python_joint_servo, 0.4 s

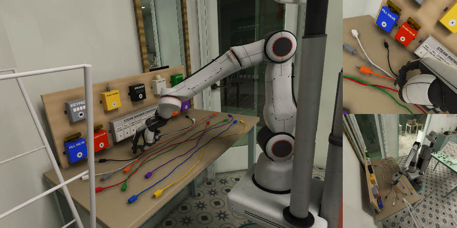R joints -35 -4 122 -47 42 49, 514 251 34, 0 0 -100, 100 1 0, 0, tips 47 111 134, 41 156 172, 7 57 91, -14 53 83, -31 53 78. Torso joints 326. Base. Camera -161 821 485, 65 -70 -30, -75 -65 -10
arm.servo_j([-0.618, -0.078, 2.135, -0.819, 0.726, 0.857])
arm.gripper.move(0.000)
arm.move_thumb(0.047, 0.111, 0.134)
arm.move_index(0.041, 0.156, 0.172)
arm.move_middle(0.007, 0.057, 0.091)
arm.move_ring(-0.014, 0.053, 0.083)
arm.move_little(-0.031, 0.053, 0.078)
torso.move(0.326)
base.move(0.000, 0.000, 0.000)

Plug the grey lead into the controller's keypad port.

arm.servo_j([-0.612, -0.100, 2.079, -0.777, 0.800, 0.755])
arm.move_index(0.041, 0.156, 0.173)
arm.move_ring(-0.014, 0.054, 0.084)
